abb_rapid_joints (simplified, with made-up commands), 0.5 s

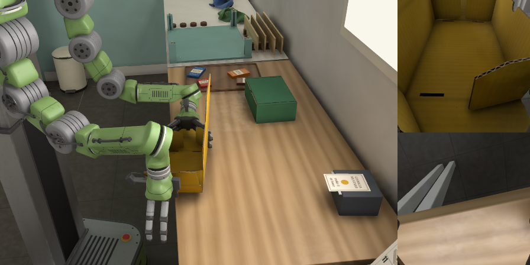R joints 18 -2 53 58 126 139 15, 510 -338 907, 0 0 -100, -6 100 0, 126, tips 18 -89 135, 18 85 140, -18 86 140, -18 -86 139. L joints 10 2 11 75 112 -113 33, 486 23 901, 11 -96 -26, -99 -11 -1, 126, tips 19 88 138, 18 -92 135, -18 -87 138, -18 87 138. Torso joints 756. Base. Camera 790 -1115 1711, -18 82 -55, 98 19 -3
T_ROB_R: MoveAbsJ [18.0,-1.7,52.7,57.8,126.5,139.1,15.0], v10, fine, tool0;
T_ROB_R: g_MoveTo 126.1;
T_ROB_R: Set_thumb [18.0,-88.8,135.2];
T_ROB_R: Set_index [18.4,85.2,140.2];
T_ROB_R: Set_middle [-18.4,85.6,139.6];
T_ROB_R: Set_ring [-18.4,-85.7,139.4];
T_ROB_L: MoveAbsJ [10.1,2.0,10.7,74.5,112.0,-113.0,32.9], v10, fine, tool0;
T_ROB_L: g_MoveTo 126.1;
T_ROB_L: Set_thumb [18.7,87.6,137.8];
T_ROB_L: Set_index [18.4,-91.6,135.5];
T_ROB_L: Set_middle [-18.4,-87.3,138.1];
T_ROB_L: Set_ring [-18.4,86.7,138.0];
Set_torso [756.0];
Set_base [0.0,0.0,0.0];

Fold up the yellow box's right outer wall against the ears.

T_ROB_R: MoveAbsJ [12.5,-2.7,60.3,55.0,120.1,147.6,11.0], v150, fine, tool0;
T_ROB_R: Set_thumb [18.0,-91.0,134.9];
T_ROB_R: Set_index [18.4,86.8,138.4];
T_ROB_R: Set_middle [-18.4,86.4,139.2];
T_ROB_R: Set_ring [-18.4,-86.0,138.7];
T_ROB_L: MoveAbsJ [10.0,2.0,10.7,74.6,112.0,-113.1,32.7], v10, fine, tool0;
T_ROB_L: Set_thumb [18.8,87.2,137.7];
T_ROB_L: Set_index [18.4,-88.6,136.5];
T_ROB_L: Set_middle [-18.4,-89.2,136.9];
T_ROB_L: Set_ring [-18.4,89.0,137.1];
Set_base [0.0,-0.1,0.0];
